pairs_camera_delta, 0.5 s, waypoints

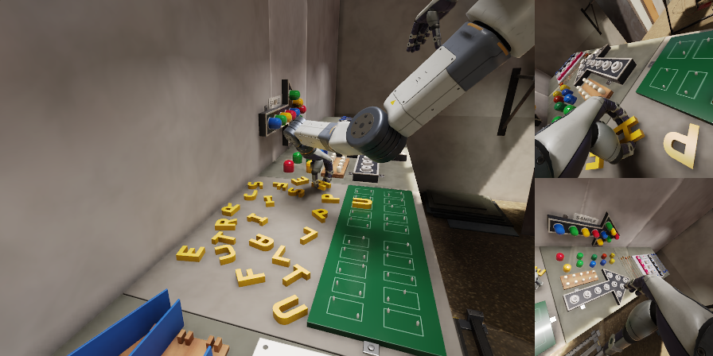R 485 -408 933, 3 94 34, -25 -33 91, 96, tips 15 -12 123, 21 106 124, 4 106 125, -13 107 122, -28 104 102. L 188 16 1052, 3 94 34, -73 25 -63, 34, tips 15 -23 124, 24 -72 126, 7 -72 125, -10 -40 59, -21 -40 54. Base. Camera 413, -3 -94 -34

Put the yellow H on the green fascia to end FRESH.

R: position x=+0 y=+0 z=-1 | L: position x=+6 y=-1 z=-98 rotation rx=-0.3 ry=-6.4 rz=-2.3 grip=-15 thumb thumb_x=+2 thumb_y=-24 thumb_z=-6 index index_x=-1 index_y=+12 index_z=-3 middle middle_x=-1 middle_y=+12 middle_z=-4 ring ring_x=+0 ring_y=-1 ring_z=-3 little little_x=+0 little_y=-1 little_z=-2 | base forward=+0 left=+0 turn_left=+0.0
